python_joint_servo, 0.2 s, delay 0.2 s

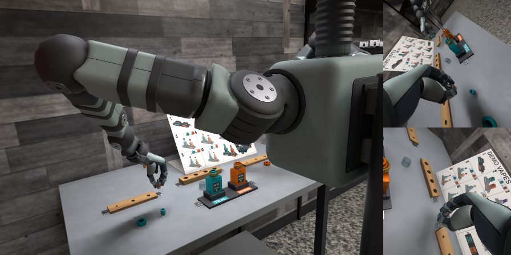R joints 127 31 22 115 7 12 -52, 501 -160 104, 0 0 -100, 84 54 0, 7, tips 13 29 104, 20 49 105, 6 48 105, -8 34 49. L joints 135 60 19 114 18 -22 -108, 425 255 109, 0 0 -100, -34 94 0, 7, tips 13 -29 104, 20 -49 105, 5 -48 104, -9 -35 48. Torso joints 806. Base. Camera -240 497 451, 85 -48 -24, -50 -86 -7
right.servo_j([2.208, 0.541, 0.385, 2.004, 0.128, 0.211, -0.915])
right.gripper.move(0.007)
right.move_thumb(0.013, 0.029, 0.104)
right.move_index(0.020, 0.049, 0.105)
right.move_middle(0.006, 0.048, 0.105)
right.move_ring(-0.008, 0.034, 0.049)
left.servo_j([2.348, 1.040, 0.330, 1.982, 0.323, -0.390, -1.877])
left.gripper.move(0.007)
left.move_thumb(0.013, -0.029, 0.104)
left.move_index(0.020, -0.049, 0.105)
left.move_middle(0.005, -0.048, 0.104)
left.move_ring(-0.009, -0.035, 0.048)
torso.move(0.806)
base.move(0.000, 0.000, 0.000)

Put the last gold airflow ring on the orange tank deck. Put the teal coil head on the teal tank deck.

right.servo_j([2.263, 0.299, 0.585, 2.161, 0.288, 0.352, -0.570])
right.gripper.move(0.000)
right.move_thumb(0.014, 0.038, 0.100)
right.move_index(0.019, 0.044, 0.103)
right.move_middle(0.005, 0.044, 0.102)
right.move_ring(-0.009, 0.035, 0.048)
left.servo_j([2.382, 1.034, 0.313, 2.009, 0.340, -0.438, -1.926])
left.gripper.move(0.000)
left.move_thumb(0.013, -0.038, 0.101)
left.move_index(0.019, -0.045, 0.103)
left.move_middle(0.005, -0.045, 0.103)
left.move_ring(-0.009, -0.036, 0.047)
